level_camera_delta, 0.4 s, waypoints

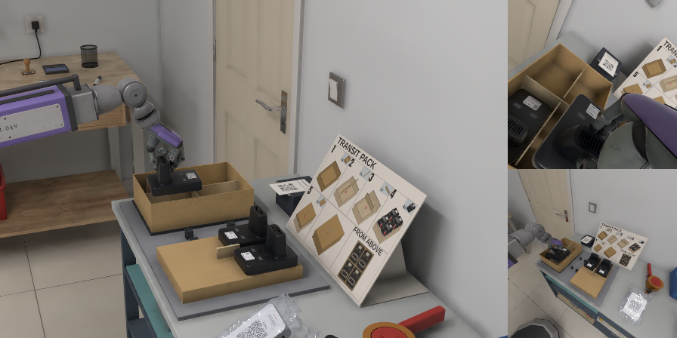R -229 756 1764, -15 99 -5, 95 16 28, 24, tips 15 29 121, 23 68 123, 7 68 123, -8 28 64, -17 31 57. Base. Camera 945, 1 40 92, 100 -2 0

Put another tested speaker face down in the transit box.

R496502508501490501486t503527489i498484496m498486494r500500499l500500501 B500500500
